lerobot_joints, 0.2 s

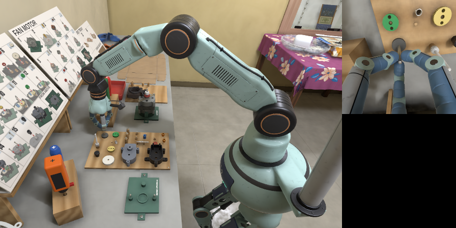R joints 17 45 73 3 54 -69, 569 -184 63, 0 0 -100, 63 77 0, 6, tips 0 -9 147, 11 6 147, -10 6 147. Torso joints 276. Base. Camera 357 527 671, -9 -80 -60, -100 5 8
{"j1.pos": 17.3, "j2.pos": 45.5, "j3.pos": 73.3, "j4.pos": 2.7, "j5.pos": 53.9, "j6.pos": -69.4, "grip.pos": 4, "thumb_x.pos": 0.0, "thumb_y.pos": -9.2, "thumb_z.pos": 147.1, "index_x.pos": 10.7, "index_y.pos": 5.9, "index_z.pos": 146.8, "middle_x.pos": -9.9, "middle_y.pos": 6.1, "middle_z.pos": 146.9, "t1.pos": 276.3, "forward.pos": 0.0, "left.pos": 0.0, "turn_left.pos": 0.0}

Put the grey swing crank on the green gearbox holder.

{"j1.pos": 17.3, "j2.pos": 45.5, "j3.pos": 73.3, "j4.pos": 2.7, "j5.pos": 53.9, "j6.pos": -69.4, "grip.pos": 0, "thumb_x.pos": 0.0, "thumb_y.pos": -4.9, "thumb_z.pos": 147.0, "index_x.pos": 5.7, "index_y.pos": 2.9, "index_z.pos": 146.8, "middle_x.pos": -4.9, "middle_y.pos": 3.1, "middle_z.pos": 146.9, "t1.pos": 276.3, "forward.pos": -0.1, "left.pos": 0.0, "turn_left.pos": 0.0}
